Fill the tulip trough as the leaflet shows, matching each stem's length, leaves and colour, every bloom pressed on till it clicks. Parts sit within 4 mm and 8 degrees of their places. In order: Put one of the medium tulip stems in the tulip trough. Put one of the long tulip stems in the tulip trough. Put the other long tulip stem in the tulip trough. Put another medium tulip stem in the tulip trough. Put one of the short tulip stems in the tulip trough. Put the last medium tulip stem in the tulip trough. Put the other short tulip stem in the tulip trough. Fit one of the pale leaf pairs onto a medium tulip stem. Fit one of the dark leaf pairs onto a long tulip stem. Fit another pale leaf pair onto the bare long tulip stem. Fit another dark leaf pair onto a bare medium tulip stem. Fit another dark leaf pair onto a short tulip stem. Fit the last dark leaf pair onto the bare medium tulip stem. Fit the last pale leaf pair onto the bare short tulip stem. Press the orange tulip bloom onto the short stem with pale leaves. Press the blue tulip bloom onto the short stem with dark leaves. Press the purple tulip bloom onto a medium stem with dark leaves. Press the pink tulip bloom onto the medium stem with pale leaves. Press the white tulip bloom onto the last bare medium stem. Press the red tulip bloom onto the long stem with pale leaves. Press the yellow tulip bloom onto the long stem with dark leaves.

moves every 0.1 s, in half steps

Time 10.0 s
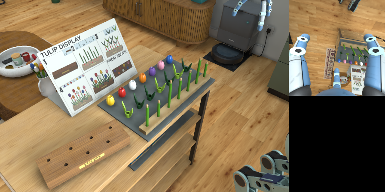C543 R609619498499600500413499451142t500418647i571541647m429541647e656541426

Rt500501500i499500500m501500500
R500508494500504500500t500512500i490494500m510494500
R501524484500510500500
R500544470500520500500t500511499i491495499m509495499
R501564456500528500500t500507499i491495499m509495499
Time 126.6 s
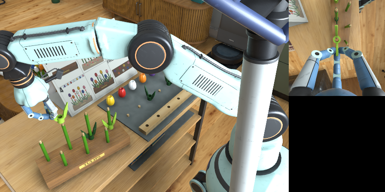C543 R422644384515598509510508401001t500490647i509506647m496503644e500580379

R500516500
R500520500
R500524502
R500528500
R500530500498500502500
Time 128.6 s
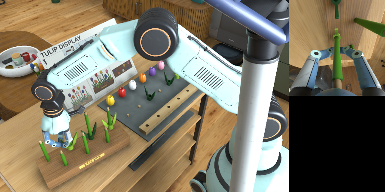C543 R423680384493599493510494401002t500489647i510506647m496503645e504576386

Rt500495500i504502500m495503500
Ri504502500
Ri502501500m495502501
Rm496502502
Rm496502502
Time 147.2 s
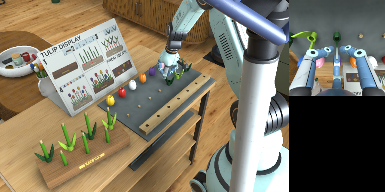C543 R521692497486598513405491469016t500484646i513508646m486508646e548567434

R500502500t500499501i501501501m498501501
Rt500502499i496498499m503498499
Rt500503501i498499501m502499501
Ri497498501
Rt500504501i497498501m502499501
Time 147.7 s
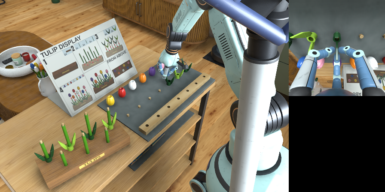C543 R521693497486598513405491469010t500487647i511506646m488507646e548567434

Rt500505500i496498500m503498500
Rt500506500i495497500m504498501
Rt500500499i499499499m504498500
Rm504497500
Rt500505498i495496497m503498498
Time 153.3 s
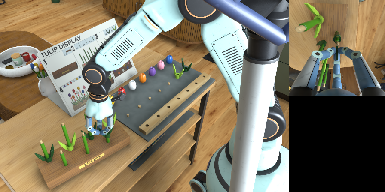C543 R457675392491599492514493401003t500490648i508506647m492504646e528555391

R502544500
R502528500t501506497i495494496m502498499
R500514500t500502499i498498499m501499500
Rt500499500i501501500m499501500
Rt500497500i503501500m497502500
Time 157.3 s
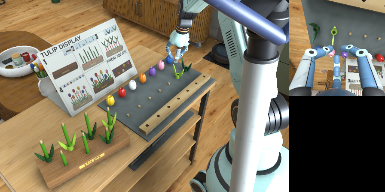C543 R534675509488599507411492456024t500480647i518510647m483510647e555563432

R559518586502526500500
R551524575502522500500
R538528559502514500500
R520526531502506498500
R507520512
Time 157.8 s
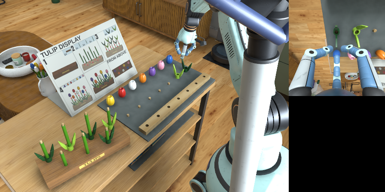C543 R544682525489599509405493469024t500480647i518510647m483510647e559574445

R502510502502500500500
R500502500
hold
hold
R500502500
hold
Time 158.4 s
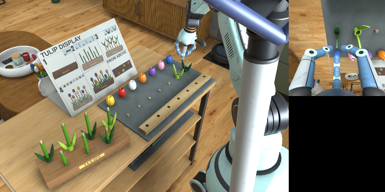C543 R544682525489599510405493468024t500480647i518510647m483510647e559574445

R500500500
hold
R500502500
R498514502
R498528502t500501500i499499500m501499500
R500536500m501500500
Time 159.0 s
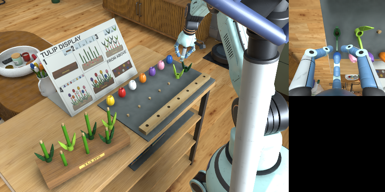C543 R544685525489599510405493468023t500480647i517510647m483510647e559576446

R504538496t500504500i496498500m503498500
R504532496t500503499i496498498m504498498
R502522496t500503500i497499500m502499500
Rt500503499i496498498m504498498
R500502500t500499501i501501501m499501501
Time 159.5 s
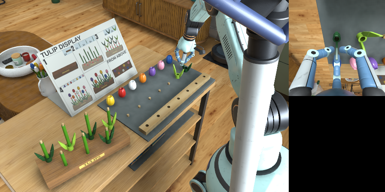C543 R545693524489599510405493468014t500485646i513507646m487508646e559579449

Rt500503499i497498499m504498499
Rt500503500i498499501m502499501
Rt500504500m503498501
Rt500503501i498499501m503498501
Rt500504500i497498500m504498500
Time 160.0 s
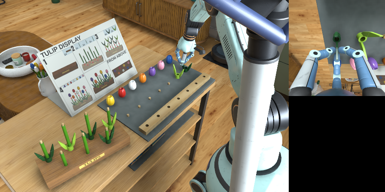C543 R545693524489599510405493468008t500488647i511506647m490506647e559579449

Rt500504500i496498500m505497500
Rt500501500i500499500m505497500
Ri499499500m501499500
Rt500504498i495496497m504497497
Rt500506497i492495496m505497496
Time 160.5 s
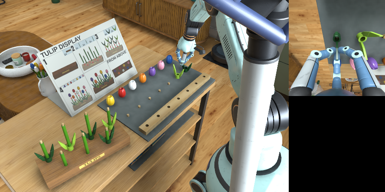C543 R545693524489599510405493468003t500490647i510506647m493504647e559579449

Rt500507497m506497496
hold
hold
R500488500t500505498
R500472500
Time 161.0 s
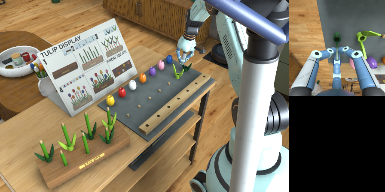C543 R545691524489599510405493468002t500491647i509506647m494504646e559579448

R500454500
R498438496
R485426479500498500500
R471424458500494500500i494494496m504497498
R454440437498486500500
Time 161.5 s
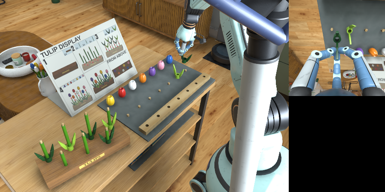C543 R542675520489599510406493466002t500491647i509506647m494504646e558568439

R443462420498480498500
R437478414498476498500
R436482410498474500500
R436484410498474500500
R438484410498476500500
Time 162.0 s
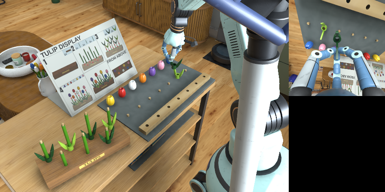C543 R523667493488599507417494445002t500490647i509506647m494503646e553556423

R436484410498476500500
R438486412498474500500
R438486412498474500500t500506497i494493496m504499498
R436484410498474498500
R436484410498474498500
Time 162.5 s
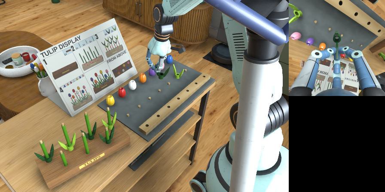C543 R506663468488599504432495427002t500491647i509506647m494504646e551549408

R436484412498476500500
R435484414498476500500
R436486412498476500500
R436486410498474500500
R436484410498474500500m503498498
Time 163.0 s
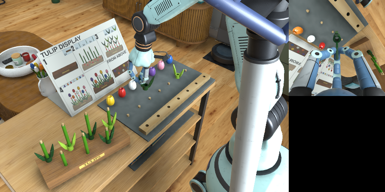C543 R491659446489599501449496414002t500491647i509506647m494504646e551546398

R436484412498476500500
R436486412498474500500
R436486412498474500500
R436484410498476500500
R436486412498476500500m502499499
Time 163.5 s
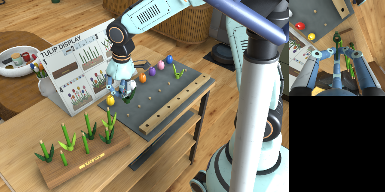C543 R472654418490600499473496404002t500491647i509506647m494504646e548546393

R434486412498474500500
R434486412498474500500
R436486412498476500500
R436484412498476500500
R436486410500474500500
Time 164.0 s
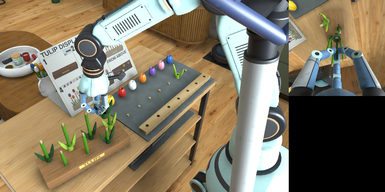C543 R455650393492600496497496400002t500491647i509506647m494504646e538549389

R439488414500476500500
R443490420498478500500
R454496437498486500500
R469504458498494500500
R483508477
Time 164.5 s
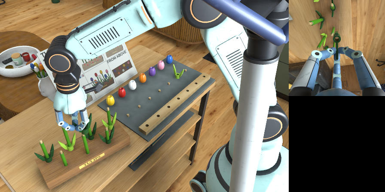C543 R443649377494600495510496401002t500491647i509506647m494504646e528554383

R493508490500498502500
R498506498
hold
hold
hold
hold
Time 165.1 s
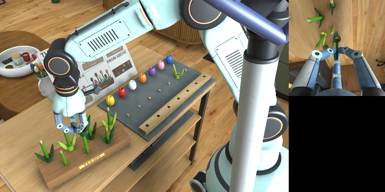C543 R442650375493600495511496401002t500491647i509506647m494504646e527554383

R493506514498502500500
R488512525
R488518523500502500500
R493522514500502500500
R498524506
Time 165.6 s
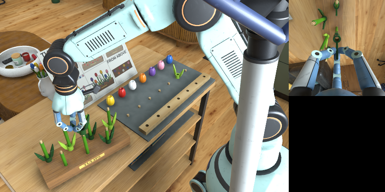C543 R440654380493600494510495401002t500491647i509506647m494504646e524556385

R500526500
R502532500
R502542500
R502562500
R500576500
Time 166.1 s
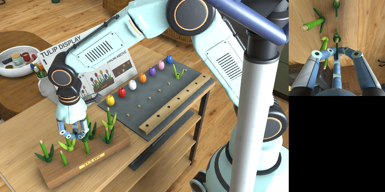C543 R440665380493600494509495401002t500491647i509506647m494504646e520559385

R500578500
R500570500
R502552498
R502532498t500505498i496495497m501499499
R500516500t500502499i498498499m501500500
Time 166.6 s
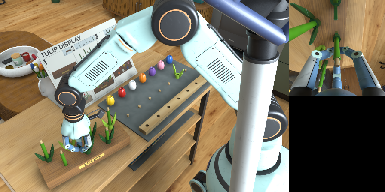C543 R440681380493600494509495401002t500491647i509506647m494504646e513565385

Rt500499500i501501500m499501500
Rt500497500i503502500m497502500
Rt500495500i505502500m495502500
Rt500494500i505502500m494503500
Rt500496500i502500500
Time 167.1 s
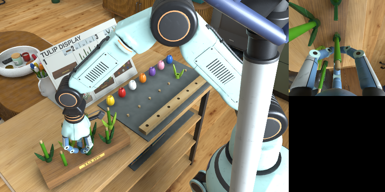C543 R440682380493600495509495401010t500487647i512508647m491506646e513566385

Rt500499500
hold
hold
R500482500t500496500i504502500m496502500
R500458500
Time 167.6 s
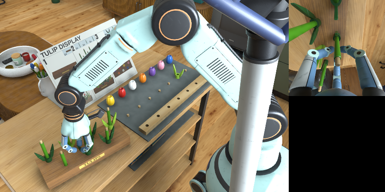C543 R440679380493600495509495401018t500483647i515508647m486508646e514565385

R500430500i503502500m496502500
R500410500
R502402504
R507404510
R522424529500506498500
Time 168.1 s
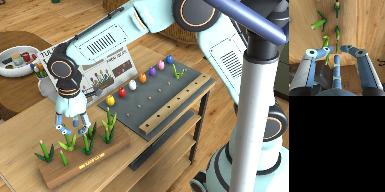C543 R442655382492600495509495401023t500481647i517510647m483510646e524556385

R537454552500512500500
R550484571500520500500
R561506584500526500500
R562516588500526500500
R563520586500526500500
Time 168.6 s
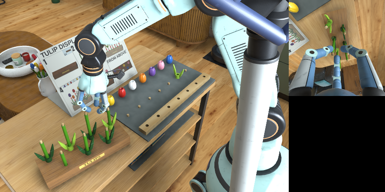C543 R456653403491599496488495401023t500480647i517510647m483510646e536550390

R563522586500526500500
R563520586500526500500
R563520586502528498500
R562520588502528498500
R562522588502526500500
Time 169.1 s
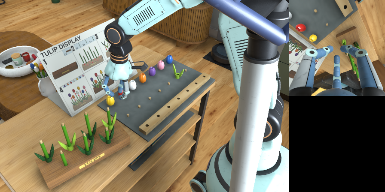C543 R471658425490599498465494406023t500480647i517510647m483510646e543548396

R562522588502528500500
R563522586502528500500
R563522586500526500500
R561520586502526500500
R563520586502528500500
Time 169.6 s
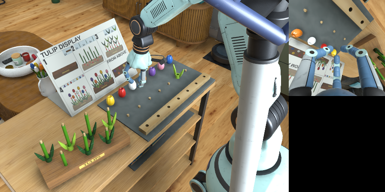C543 R490665452488599501441494420023t500480647i517510647m483510646e546549402

R563522586502526498500
R562522588502526498500
R560520588502528500500
R561522586502528500500
R562522588502526500500
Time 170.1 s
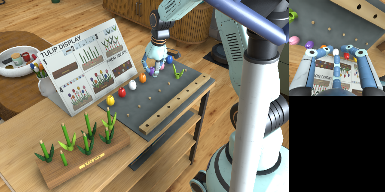C543 R507671476489599504422493438023t500480647i517510647m483510646e547553414

R563522586502526500500
R563522586502528500500
R561520586502528500500
R561522586502528500500
R561524584502526498500
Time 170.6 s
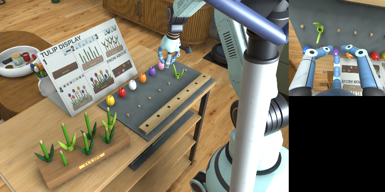C543 R524677500489599507409493460023t500480647i517510647m483510646e550561428

R553524576502520498500
R542524561502514500500
R526520536502508500500
R511516515
R504508504
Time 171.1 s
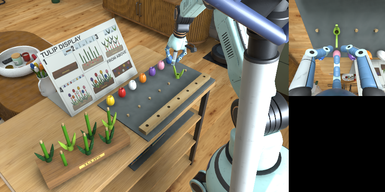C543 R532682512490599508405494468023t500480647i517510647m483510646e553569438

hold
R500502500
hold
hold
hold
R500514498
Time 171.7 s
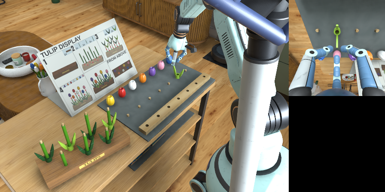C543 R532683512490599509405494468023t500480647i517510647m483510646e553569438

R502530496500502500500m501500500
R502538496
R504538496t500504500i497498500m503498500
R504530496t500504499i495497498m503498499
R502522498t500503500i497498500m503498500
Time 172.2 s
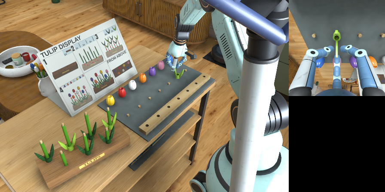C543 R533691511491599509405494469018t500483647i515509647m485509646e552572441

Rt500503499i496498499m503498499
R500502500t500499500i501501500m499501500
Rt500505500i496498500m503498500
hold
Rm503498501
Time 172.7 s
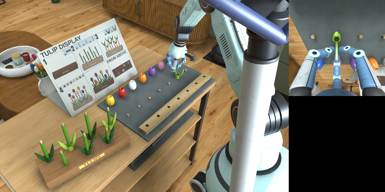C543 R533693511491599509405494469010t500487647i511507646m488507646e552573442

Rt500505500i496498500m503498500
Rt500501500i500499500m504498500
Rm504498500
Rt500499499i501499499m504498500
Rm504498500
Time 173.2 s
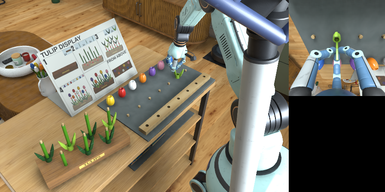C543 R533693511491599509405494469006t500489647i511506647m492505647e552573442

Rt500501500i499499500
Rt500505499i494497498m504498498
Rm503498497
Rt500505498m504498497
hold
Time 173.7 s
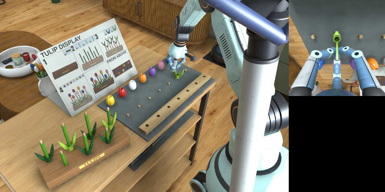C543 R533693511491599509405494469002t500490647i509506647m494504646e552573442

Ri495496497
hold
hold
R500488500
R498476498
R491462487
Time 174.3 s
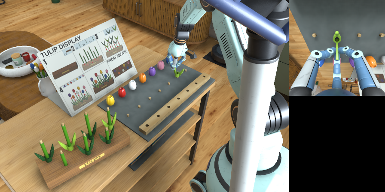C543 R532689510491599509405494469002t500490647i509506647m494504646e552571440

R480456473500498500500
R461454449500490500500
R447460428498482500500
R441464418498476500500
R439468416498476500500t500505498i494495497m504497498
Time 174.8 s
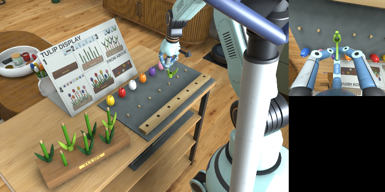C543 R522679496490599508409494458002t500490647i509506647m494504646e550561428

R439470416498476500500i494495496
R437470416498476500500t500505497
R437470416498476498500
R437470416498476498500
R439470418498476500500
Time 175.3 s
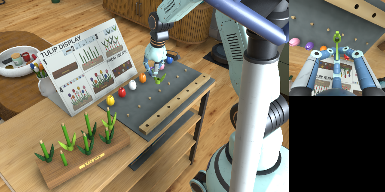C543 R503670470490599505422495437002t500490646i509506646m494503646e547553412

R439470418498476500500
R439470418498476500500
R439470418498478500500
R437470418498476500500
R437470418498476500500
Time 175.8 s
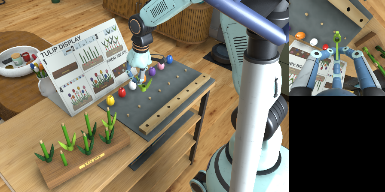C543 R487661447490599502438496421002t500490646i509506646m494503646e547548401

R437470416498476500500
R437470416498476500500
R437470418498476500500
R439472418498478500500
R437472418498478500500
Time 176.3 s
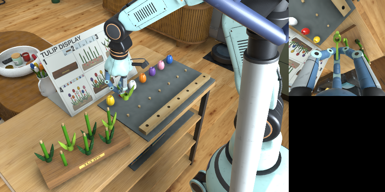C543 R472654425491600500455496411002t500490646i509506646m494503646e546547394

R437470416498476500500
R437470418498476500500
R437470418498476500500i494494497m504499498
R437472416500476500500
R439472418500476500500
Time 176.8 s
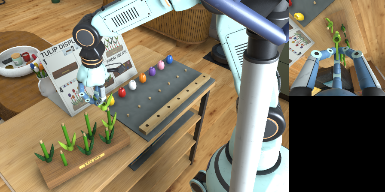C543 R453645400492600498479497402002t500490646i509506647m495504646e539549390

R437470416498476500500
R437470416498478500500
R437472418500478500500
R437472418500476500500
R439476416498476500500i495494496m503498498
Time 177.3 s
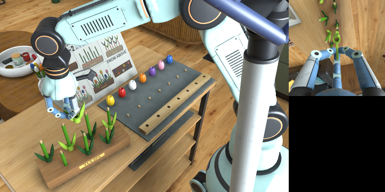C543 R437637376493600497501497400002t500490646i509506647m495504646e527554383

R441484418498478500500i494494496
R450510433500484500500i493494495
R461540449500490500500
R478568473
R493582492t499504498i496495497m502499499
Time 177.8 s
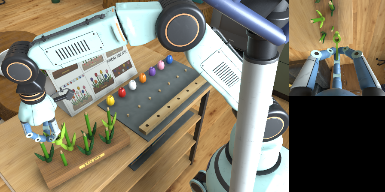C543 R427644362495600496512497401002t500490646i509505646m494503646e514563376

R500572500i495495497m503499499
R502550500t499505498
R500528500t499506498i493494496m504498498
R500516500t500504498i495495497m502499498
R500506500
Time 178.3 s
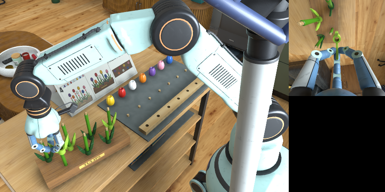C543 R427656362494600496511497401002t500490647i509506646m494504646e512566376

R502502500m502499499
hold
R500500500
hold
hold
R491508511498502500500
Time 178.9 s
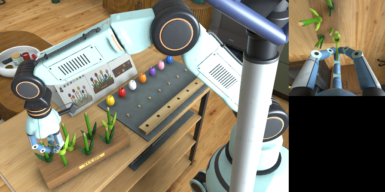C543 R427656362494600496511497401002t500490646i509506646m494504646e512566377

R485516521498506498500
R480520523498506498500
R483520521498504498500
R491522511
R498524504
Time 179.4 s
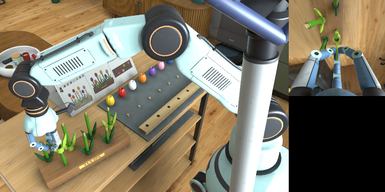C543 R423662367496600494508495400002t500490646i509506646m494504646e507571378

R500526500
R500528500
R500540500
R502554500
R502560500
